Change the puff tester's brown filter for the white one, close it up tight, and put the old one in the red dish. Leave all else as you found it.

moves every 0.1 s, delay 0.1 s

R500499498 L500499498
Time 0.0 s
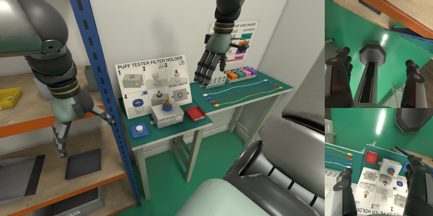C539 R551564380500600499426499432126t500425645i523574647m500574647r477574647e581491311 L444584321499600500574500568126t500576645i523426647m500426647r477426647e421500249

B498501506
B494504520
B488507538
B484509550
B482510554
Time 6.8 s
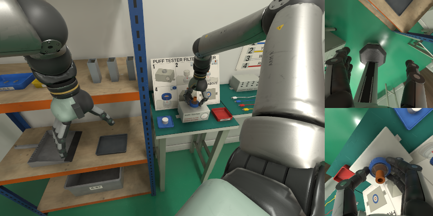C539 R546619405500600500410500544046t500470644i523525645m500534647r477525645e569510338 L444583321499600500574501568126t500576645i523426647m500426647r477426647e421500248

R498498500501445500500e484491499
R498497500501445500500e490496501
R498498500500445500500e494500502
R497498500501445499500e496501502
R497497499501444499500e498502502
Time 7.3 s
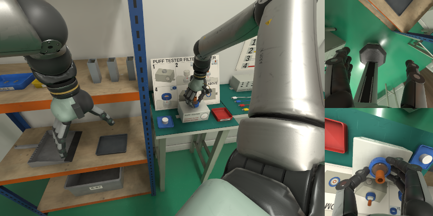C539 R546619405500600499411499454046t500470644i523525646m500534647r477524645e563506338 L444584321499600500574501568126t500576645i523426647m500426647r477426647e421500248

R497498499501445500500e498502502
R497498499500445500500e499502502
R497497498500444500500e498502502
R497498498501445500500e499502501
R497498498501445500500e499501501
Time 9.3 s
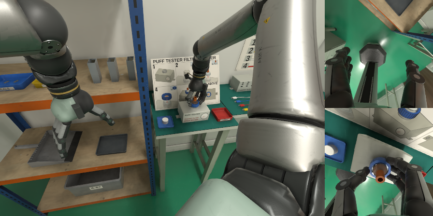C539 R545618405500600500581500558046t500470644i523525646m500534647r477525646e561505337 L444584321499600500574501568126t500576645i523426647m500426647r477426647e421500248

R500498498501503500500r500500499
R500499498501504500500i500501500m500501500r500501500
R500499498500509501500t500500499i500501500
R500499499500527501500t500498500i500503500m500503500r500503500
R500499499500546500500t500493500i500510500m500507500r500509500
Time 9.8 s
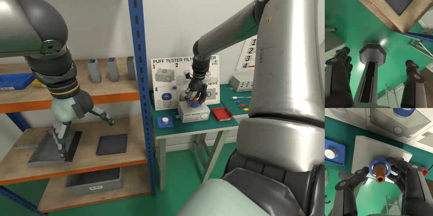C539 R545618405500600500586500550051t500468645i523526646m500536647r477527646e563505337 L444584321499600500574501568126t500576645i523426647m500426647r477426647e421500248

R500499498499553500500t500493500i500512500m500505499r500509500
R500499498500554500500t500495500i500508500
R501499498500556500500m500499500r500503501
R501499498500555500500m500498500
R500499499500554501500i500500501m500497500e513518505
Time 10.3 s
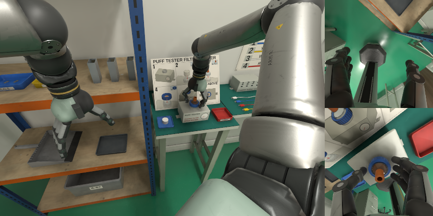C539 R545618405500600500590500457062t500462644i523537646m500541646r477536646e570511338 L444584321499600500574501568126t500576645i523426647m500426647r477426647e421500248

R500498499500554501500m500497500
R500499498500555500500
R500499498500554500500m500498500
R500499499500554500500
R500499499500554500500
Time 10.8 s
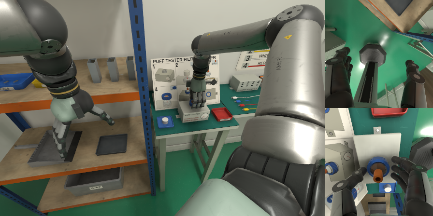C539 R545618405500600500509500400059t500461644i523537647m500538646r477537647e577519340 L444583321499600500574501568126t500576645i523426647m500426647r477426647e421500248

R500499498500555500500
R500498499500554500500
R500498499500555501500e499505503
R500499498500555501500
R500499498500554500500e496500502
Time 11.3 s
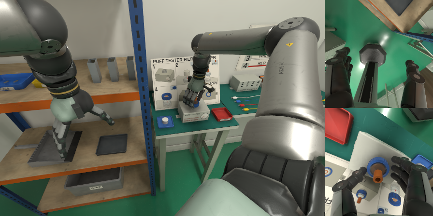C539 R545618405500600500425500434058t500461644i523537647m500537646r477537647e579524341 L444583321499600500574501568126t500576645i523426647m500426647r477426647e421500248

R501499498500555500500e495497501
R500498498500555501500e497499501
R500498498500555501500e498500501
R500498499500555500500
R500499499500554500500e497501502
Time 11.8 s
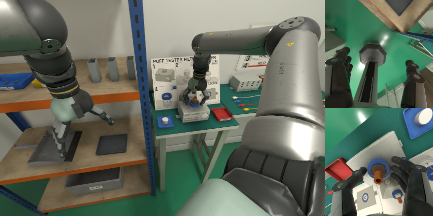C539 R545618405500600500409500542058t500461644i523537647m500537646r477537647e579524341 L444583321499600500574501568126t500576645i523426647m500426647r477426647e421500248

R500499499500555501500e498500501
R500498499500554501500e497498501
R501499498500555500500
R500499498500552500500
R500499498500541500500
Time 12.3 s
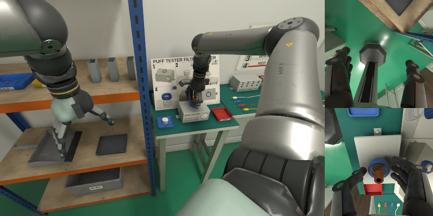C539 R545618405500600500480500598058t500461644i523537647m500537646r477537647e579524341 L444584321499600500574501568126t500576645i523426647m500426647r477426647e421500248

R501499499500528500500
R500498499501515500500
hold
hold
hold
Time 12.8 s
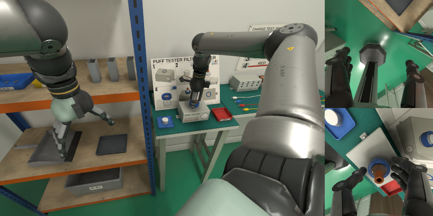C539 R545618405500600500535500594058t500461644i523537647m500537646r477537647e580527342 L444584320499600500574501568126t500576645i523426647m500426647r477426647e421500248

R501499498500498500500t500502501i500498500m500498501r500498500
R501499498500497500500t500505501i500495500m500495501r500495500
R501499498500495500500t500505500i500495500m500495500r500495500
R500498498500490500500t500505500i500495500m500494500r500495500
R500498498500473500500t500501500i500499500m500499500r500499500
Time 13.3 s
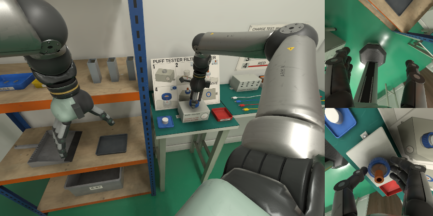C539 R545619405500600500531500595052t500464645i523534647m500534647r477533647e580527342 L444584321499600500574501568126t500576645i523426647m500426647r477426647e421500248

R500498498500455500500t500504499i500498499m500497499r500498499
R500498499500447500500t500508498i500497499m500495499r500497499
R499498499500445500500t500511498i500495499m500493499r500496499e489486499
R500498499501445500500t500510498
R499497499501445500500t500511498i500496500m500491499r500496500
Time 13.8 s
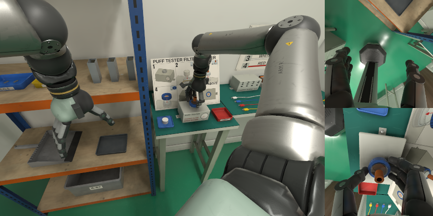C539 R545618405500600499464501593049t500467645i523530646m500533647r477530646e578522341 L444584320499600500574501568126t500576645i523426647m500426647r477426647e421500248

R499497499501445499500i500497500m500490498r500496500
R499498499500446499500t500511498
R499498498500445500500
R499498498500444500500t500510498
R499498498500446500500t500509499m500491499r500500499
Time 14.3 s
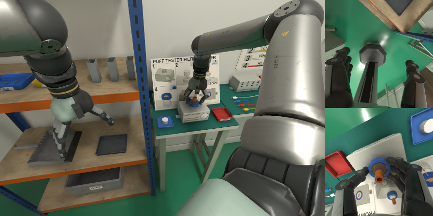C539 R545618405500600500401500515048t500468645i523526646m500533647r477525646e573515339 L444583321499600500574501568126t500576645i523426647m500426647r477426647e420500248

R499498498500446500500t500508499m500492499e483486498
R499498498501445500500i500501500r500501500
R499498498501445499500
R499498498500446499500
R499499498500446500500t500508498e487494500
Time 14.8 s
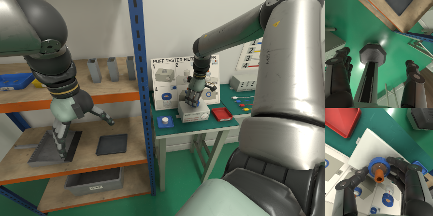C539 R545618405500600500446500416048t500467645i523526646m500533647r477526646e566507337 L444583320499600500574501568126t500576645i523426647m500426647r477426647e421500248

R500499497500445500500e496499501
R500498497501444500500e498500501
R500498498501445500500e499502502
R500498498500445499500t500509498i500499500r500499500e499503502
R500499498500445499500e499503503
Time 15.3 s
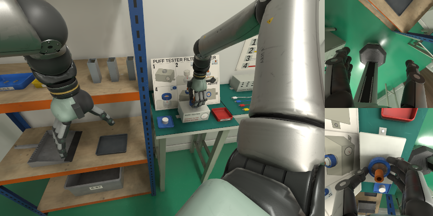C539 R545618405499600500545500411048t500467645i523526646m500533647r477526646e563505337 L444584320499600500574501568126t500576645i523426647m500426647r477426647e421500248

R500499498500446500500e498501502
R501498498501445500500e499501501
R501498498501446499500e499502501
R501498499500446499500e497502502
R501499499500447500500e498502502
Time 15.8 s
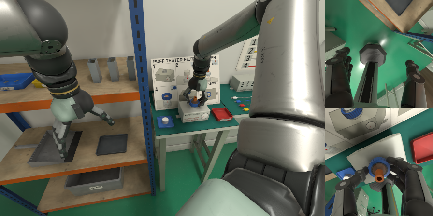C539 R545618405500600500600500494048t500468645i523526646m500533647r477526646e563505337 L444584320499600500574501568126t500576645i523426647m500426647r477426647e421500248

R501499499500457500500
R500498499501471500500t500507499
R500498499501484500500
R500498499500495500500i500501500
hold
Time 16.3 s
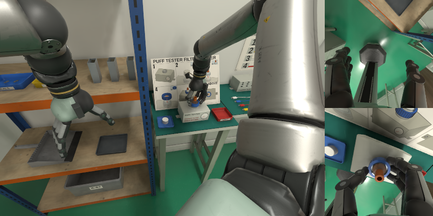C539 R545618405500600500582500557048t500468645i523526646m500533647r477526646e561504337 L444583321499600500574501568126t500576645i523426647m500426647r477426647e421500248

hold
R500499499500501500500t500504499m500496499
R500499499500503500500t500501500i500499500m500499500
R501498499500505500500t500499500i500501500m500501500r500501500
R500498499501510500500t500499500
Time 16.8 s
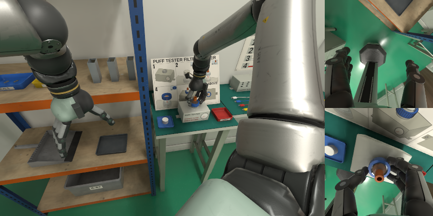C539 R545618405500600499582500557049t500467645i523527646m500534647r477526646e561504337 L444583321499600500574501568126t500576645i523426647m500426647r477426647e421500248

R500499499501527500500t500499500m500501500r500502500
R500499499500545500500t500499500i500502500m500502500r500502500e515513505
R501500498500553501500t500495500i500505500m500505500r500506500
R501500498500554501500t500495500i500509501r500509501
R500499498500555500500t500497500m500503500
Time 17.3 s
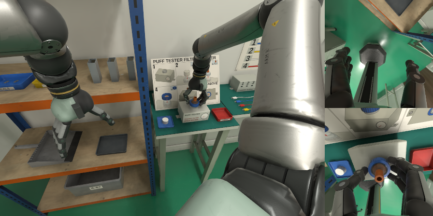C539 R545618405500600500600500500054t500464645i523529646m500536647r477528646e567508338 L444584321499600500574501568126t500576645i523426647m500426647r477426647e421500248

R499498499500554500500i500505500m500500499
R500499498500554500500m500498500r500503500
R500499498500555500500
R500499498500555501500m500499500r500501500
R500499499500554501500
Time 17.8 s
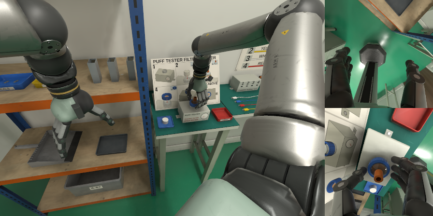C539 R545618405500600500549500413058t500462645i523537647m500537647r477537647e574515339 L444584321499600500574500568126t500576645i523426647m500426647r477426647e421500248

R500498499500555500500
R500498498499555500500
R500499498500554500500
R500499498500555500500
R500499498500554501500e501507503
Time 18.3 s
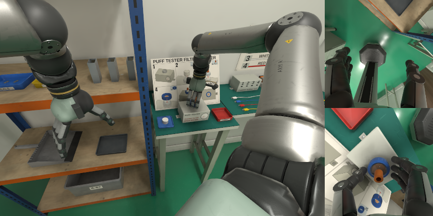C539 R545618405500600500459500409058t500462645i523537646m500537647r477537647e578522341 L444584321499600500574501568126t500576645i523426647m500426647r477426647e421500248

R501499498500554501500
R500498498500555500500e497500501
R500499498500555500500
R500498499500554500500e496498501
R501499498500555501500e495495501
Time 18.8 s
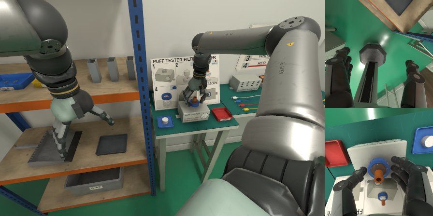C539 R545618405500600500400500499058t500462645i523537646m500537647r477537647e579524341 L444583321499600500574501568126t500576645i523426647m500426647r477426647e421500248

R500498498500554500500
R499499498500554500500e497502502
R500499499500555501500e498502502
R500498499500555501500e498500501
R500498498500555500500
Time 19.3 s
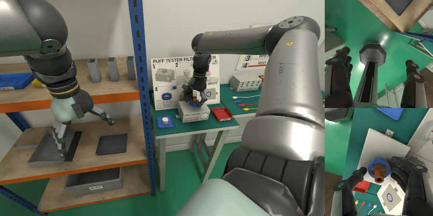C539 R545618405500600500449500586058t500462645i523537646m500537647r477537647e579524341 L444583321499600500574501568126t500576645i523426647m500426647r477426647e421500248

R500499498500552500500
R500499499500541500500
R501499498500530500500
R500499498501515500500
hold
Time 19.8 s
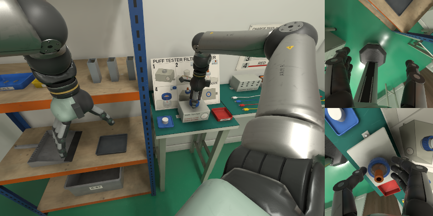C539 R545618405500600499531501595058t500462645i523537646m500537647r477537647e580526342 L444583320499600500574501568126t500576645i523426647m500426647r477426647e421500248

hold
hold
R501499499500499500500t500504500i500497500m500496500r500496500
R501499499500497500500t500505500i500495500m500495500r500495500
R500498498500495500500t500505500i500495500m500495500r500495500
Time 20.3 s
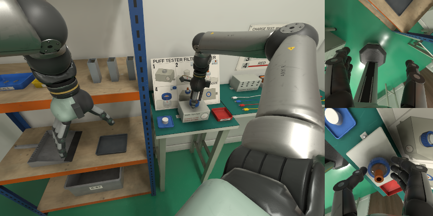C539 R545618405500600500534500594055t500463645i523536647m500535647r477535647e580527342 L444583321499600500574501568126t500576645i523426647m500426647r477426647e421500248

R500498498500490500500t500505500i500495500m500495500r500495500
R500498498500473500500t500502500i500499500m500499500r500499500
R500498498500455500500t500506498i500499499m500496499r500498499e492488499
R500498499500447500500t500510497i500497499m500494498r500497499
R499497499501445500500m500493498r500496499
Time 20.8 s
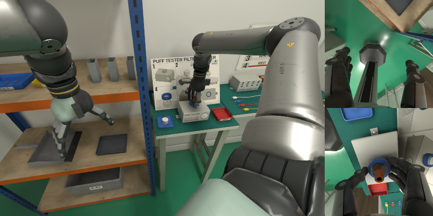C539 R545618405500600499483500599049t500467645i523531646m500533647r477530646e579524341 L444583320499600500574501568126t500576645i523426647m500426647r477426647e421500248

R499497499501445500500t500511498i500496500m500491499r500496500
R499497499501445499500
R499498499500445499500i500497500m500490499r500497500
R499498499500446500500
R499498499500445500500r500499500
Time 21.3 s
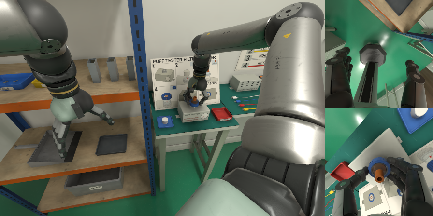C539 R545618405500600500410500545047t500468645i523527646m500533647r477526646e575517340 L444583321499600500574501568126t500576645i523426647m500426647r477426647e420500248

R499498498500445500500t500509498m500491498
R499498498500445500500t500508498i500501500
R499498498501445500500r500501500e483486498
R499498498501445499500t500507499m500492499
R499498498501445499500t500508499
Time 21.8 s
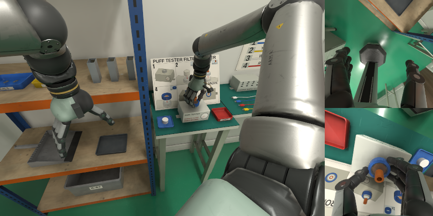C539 R545618405500600500423500437048t500468645i523527646m500533647r477526646e569510338 L444583320499600500574501568126t500576645i523426647m500426647r477426647e421500248

R499498498500445500500t500509498
R499498498500446500500t500511498i500499500m500491499r500499500e490495501
R500498498500445499500i500498500r500498500e497500502
R500498498501446499500e499502502
R500498498501445500500t500510498i500499500r500499500e497501501
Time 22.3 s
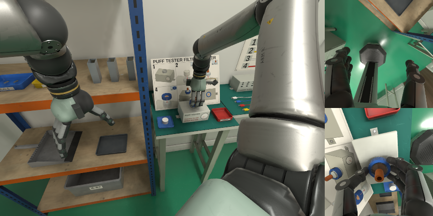C539 R545618405500600500505500400047t500468645i523526646m500533647r477526646e563505337 L444584320499600500574501568126t500576645i523426647m500426647r477426647e421500248

R500498498500445500500t500508499m500492499r500501500e498501501
R500498498500445499500t500507499i500501500m500493499e499502502
R500499498501445500500t500506499r500502500e499502502
R501499498501445500500t500505499i500502500m500494499e498501501
R501498498500445499500t500504499e499503502
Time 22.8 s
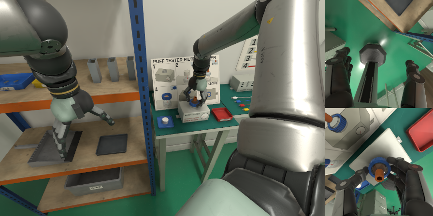C539 R545618405500600500589500454048t500468645i523527646m500533647r477526646e563505337 L444584320499600500574501568126t500576645i523426647m500426647r477426647e421500248

R501498499500444499500t500505499m500492498e499503503
R500499499500446500500t500508498i500499500m500491498r500499500e498501502
R500498499501459500500t500510498i500498500m500491498r500498500
R500498499501471500500t500511498i500497500
R500498499500485500500i500498500
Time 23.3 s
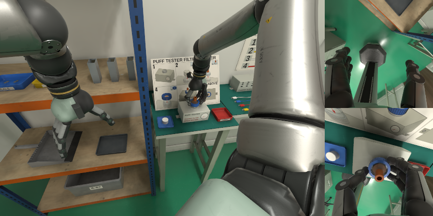C539 R545618405500600500586500551048t500468645i523527646m500533647r477526646e562504337 L444584321499600500574501568126t500576645i523426647m500426647r477426647e421500248

R500498499500495500500t500509498
Rt500507499i500501500m500492499
Rt500506499m500493499r500501500
Rt500504499m500495499
R500499499500502500500t500502500m500498500
R500499499500504500500t500500499m500501500
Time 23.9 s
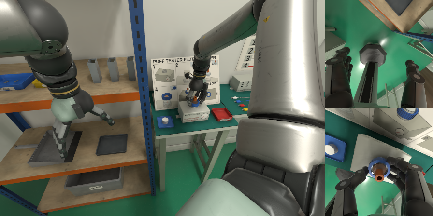C539 R545618405500600500581500559048t500468645i523526646m500533647r477526646e561504337 L444584321499600500574501568126t500576645i523426647m500426647r477426647e421500248

R500498499500505500500t500499500
R500498499500509500500i500501500m500501500r500501500
R500499499500527500500i500502500m500501500r500502500
R500499499500545500500t500497500i500504500m500503500r500504500
R501499498500552500500t500494500i500509500m500506500r500508500
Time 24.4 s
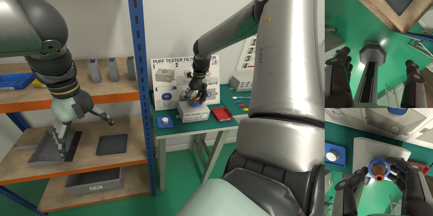C539 R545617405500600499589500546051t500466645i523527646m500535647r477527646e563505337 L444584321499600500574501568126t500576645i523426647m500426647r477426647e421500248

R501499498500553500500m500505499r500508500
R500500498500554500500t500497500m500502500
R500499498500554500500m500499500
R500498498500553500500m500498500
R499499499500554500500i500501501m500498500e512518505
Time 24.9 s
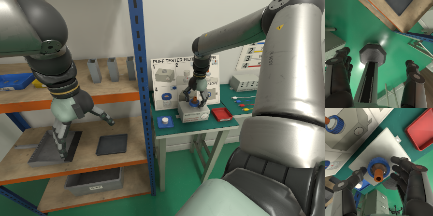C539 R545618405500600499582500443061t500461645i523536646m500539647r477536646e570511338 L444584321499600500574501568126t500576645i523426647m500426647r477426647e421500248

R500499499500553500500
R501499498500554500500
R500499498500554500500m500499500
R500499498500554500500
R500499498500553500500
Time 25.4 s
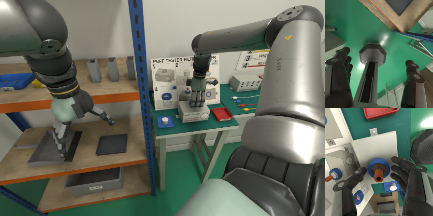C539 R545618405500600500503500400059t500461645i523537647m500538647r477536646e576519340 L444583321499600500574501568126t500576645i523426647m500426647r477426647e421500248

R500498498500551500500
R500498499500541500500
R500499498500527500500
R500499498500514500500
hold
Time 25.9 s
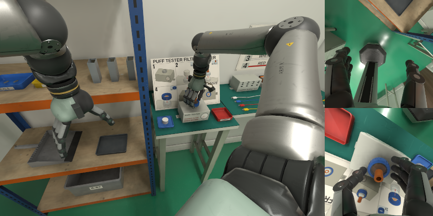C539 R545618405500600499422500437059t500461645i523537647m500537647r477536646e579524341 L444583321499600500574501568126t500576645i523426647m500426647r477426647e421500248

Re497497500
hold
hold
R501499499t500502500i500498500m500498500r500499501
R501499500501499500500t500505500i500495500m500495500r500495501
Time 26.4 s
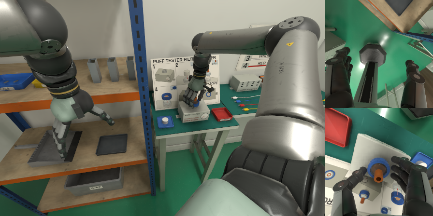C539 R545618405500600499420500439059t500461645i523537647m500537647r477536646e579524341 L444583321499600500574501568126t500576645i523426647m500426647r477426647e421500248

Rt500509500i500491500m500491500r500491500
R500498499500498500500t500511500i500489500m500489500r500489500
Rt500512500i500488500m500500499r500489500
R501499499500497500500t500505499i500499499m500497499r500499499
R500499498500495500500t500513496i500498498m500490498r500498498
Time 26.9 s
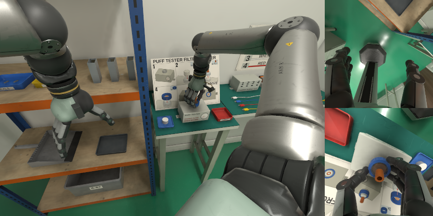C539 R546618405500600500422500437049t500468646i523526647m500534647r477525647e578524341 L444583321499600500574501568126t500576645i523426647m500426647r477426647e421500248

R500498498500491500500t500521492i500492497m500484497r500493497
R499498498500474500500t500522492i500490497m500483496r500491497
R499497498500456500500t500524492i500489498m500480496r500489498
R499497498501447500500t500523492i500489497r500490498
R499497497501446500500
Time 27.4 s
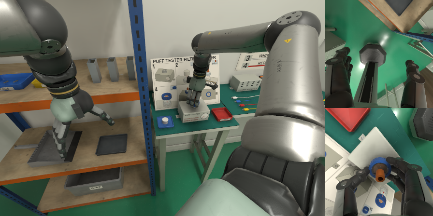C539 R545618405500600499462499408046t500470645i523525646m500534647r477524646e577521341 L444584320499600500574501568126t500576645i523426647m500426647r477426647e420500248

R499496497500447500500
R499496497500447499500
R499496497501447499500
R499496497501447500500
R500496497500446500500
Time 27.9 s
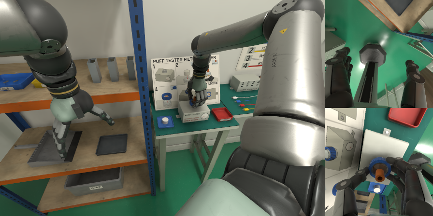C539 R545618405500600500558500419046t500470645i523525646m500534647r477524646e572514339 L444583320499600500574501568126t500576645i523426647m500426647r477426647e421500248

R500497497500446500500
R500497497501447500500
R500496497501447500500
R501497497501447500500
R501499498500449500500e491496500
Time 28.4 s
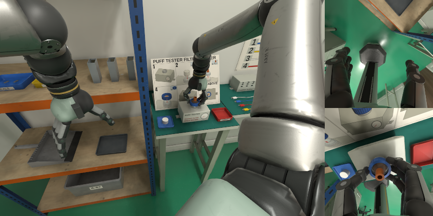C539 R545617405500600500600500507046t500470645i523525646m500534647r477524646e565506337 L444583320499600500574500568126t500576645i523426647m500426647r477426647e421500248

R501499498500459500500
R500498499500473500500
R500497498501486500500
R500498498
hold
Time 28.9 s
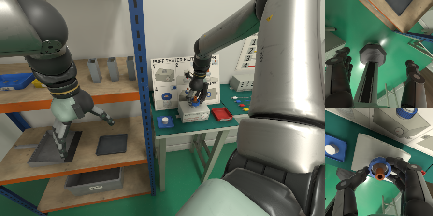C539 R545617404500600500581500558046t500470645i523525646m500534647r477524646e562503336 L444584321499600500574501568126t500576645i523426647m500426647r477426647e421500248

Rt500524492i500491498
R500498499500502500500
R500495499500509500500
R500490498500520500500
R500484498500534500500
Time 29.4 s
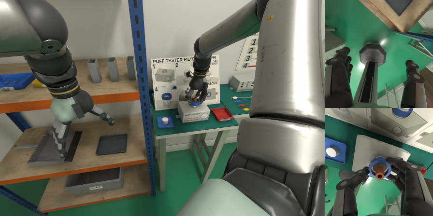C539 R545616404500600500587500550046t500470645i523525646m500534647r477524646e562503336 L444584321499600500574501568126t500576645i523426647m500426647r477426647e421500248

R500479498500546500500e510504499
R499478498500551500500e510505500
R498479500500553500500e506505502
R493484502500556500500
R487490503499556500500
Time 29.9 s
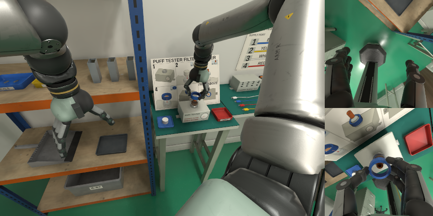C539 R544605405500600500592500462046t500470645i523525646m500534647r477524646e568504334 L444583321499600500574501568126t500576645i523426647m500426647r477426647e421500248

R484496504499555500500
R482498506500555500500
R481499506501555500500
R482501505501552500500
R486510503500542501500
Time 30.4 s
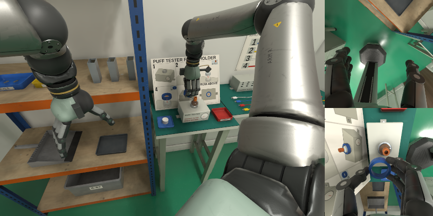C539 R535604408501600500513500401046t500470645i523525646m500534647r477524646e565510340 L444584321499600500574501568126t500576645i523426647m500426647r477426647e421500248

R491519502500530501500
R496529501500519500500
R499533499500511500500
R500527498
R500516498501501500500
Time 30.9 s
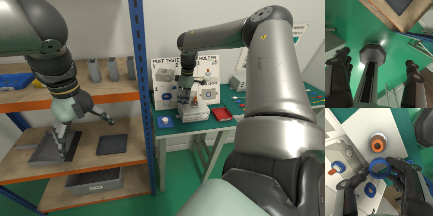C539 R532618410500600499470499405046t500470645i523525646m500534647r477524646e564519345 L444583320499600500574501568126t500576645i523426647m500426647r477426647e421500248

R500506498
hold
hold
R500499499
R500499499500501500500t500518495i500493499m500485497r500494499
Rt500506499i500498500m500495500r500498500
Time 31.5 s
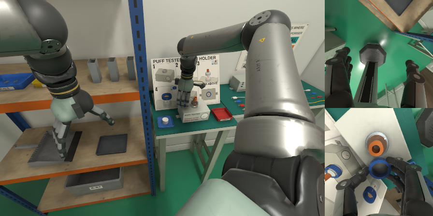C539 R532621410501600500470500405046t500470645i523525646m500534647r477524646e565521346 L444583321499600500574501568126t500576645i523426647m500426647r477426647e421500248

Rt500499500i500501500m500501500r500501500
hold
Ri500501500r500501500
Rt500499500i500501500m500501500r500501500
Rt500497500i500503500m500503500r500503500
